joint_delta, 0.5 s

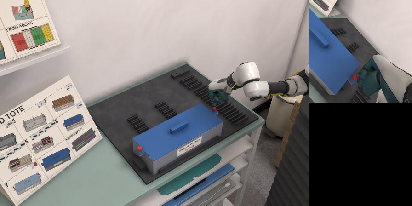R joints -15 21 127 -13 -93 61, 318 -374 132, 0 0 -100, 57 -82 0, 0, tips 23 45 81, 17 49 125, 6 43 75, -10 40 66, -22 39 60. Torso joints 435. Base. Camera 835 608 1106, -19 -72 -67, -96 26 -1

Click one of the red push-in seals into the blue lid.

R490481473483537500500t499499499i500499500m500500500r500500500l500500500 B500500500
